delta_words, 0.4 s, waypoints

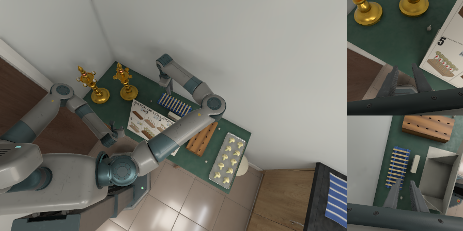R 58 922 504, 17 98 -7, -40 0 -92, 26. L -300 1141 302, -7 87 49, 99 0 14, 39. Base. Camera 1227, 8 94 34, 100 -9 0

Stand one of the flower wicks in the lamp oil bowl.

R right 150 down 69 near 60 tipnear 2 cw 8 tipright 4 L right 0 B500500500
